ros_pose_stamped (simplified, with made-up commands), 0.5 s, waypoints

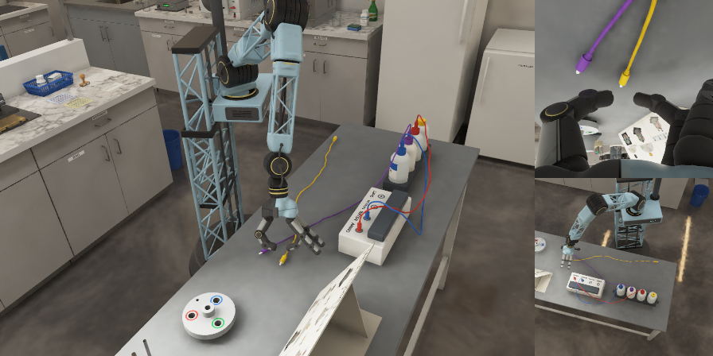R 330 -668 50, 7 -40 -91, 100 -1 8, 30, tips 0 -28 158, 30 125 157, 0 25 161, -30 119 162. Base. Camera 534 -1726 1039, -18 82 -55, 98 18 -6
pose: {position: {x: 0.3298, y: -0.6678, z: 0.0503}, orientation: {x: 0.702, y: 0.680, z: -0.117, w: 0.173}}
gripper: {position: 0.0301}
thumb: {thumb_x: 0.0000, thumb_y: -0.0282, thumb_z: 0.1583}
index: {index_x: 0.0303, index_y: 0.1247, index_z: 0.1570}
middle: {middle_x: 0.0000, middle_y: 0.0252, middle_z: 0.1606}
ring: {ring_x: -0.0303, ring_y: 0.1188, ring_z: 0.1621}
base: {forward: 0.0000, left: 0.0000, turn_left: 0.000}

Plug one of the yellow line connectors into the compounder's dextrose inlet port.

pose: {position: {x: 0.3358, y: -0.6708, z: 0.0006}, orientation: {x: 0.781, y: 0.588, z: -0.138, w: 0.157}}
thumb: {thumb_x: 0.0000, thumb_y: -0.0286, thumb_z: 0.1581}
index: {index_x: 0.0303, index_y: 0.1244, index_z: 0.1572}
middle: {middle_x: 0.0000, middle_y: 0.0253, middle_z: 0.1605}
ring: {ring_x: -0.0303, ring_y: 0.1244, ring_z: 0.1565}
base: {forward: 0.0001, left: 0.0000, turn_left: 0.000}
